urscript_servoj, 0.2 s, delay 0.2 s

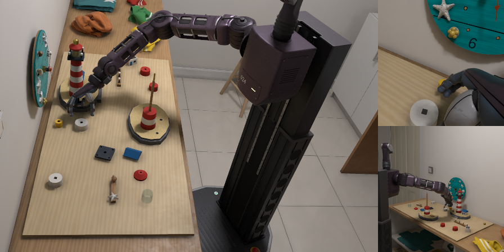R joints 71 53 -106 66 107 -12 26, 605 -301 62, 13 48 -87, 96 -26 0, 62, tips 13 2 105, 20 77 105, 5 77 105, -9 34 56, -18 33 50. Torso joints 713. Base. Camera 920 822 1032, -45 -62 -64, -87 46 17
servoj([1.2465, 0.9301, -1.8440, 1.1534, 1.8645, -0.2062, 0.4543])
rq_move(60)
set_thumb([0.013, 0.002, 0.105])
set_index([0.020, 0.077, 0.105])
set_middle([0.005, 0.077, 0.105])
set_ring([-0.009, 0.034, 0.056])
set_little([-0.018, 0.033, 0.050])
set_torso([0.713])
set_base([0.000, 0.000, 0.0000])

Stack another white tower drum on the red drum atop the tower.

servoj([1.1713, 0.8504, -1.8134, 1.0723, 1.8653, -0.1692, 0.4422])
rq_move(76)
set_thumb([0.013, 0.005, 0.105])
set_index([0.020, 0.075, 0.105])
set_middle([0.005, 0.075, 0.105])
set_ring([-0.009, 0.034, 0.055])
set_base([0.000, 0.000, -0.0001])
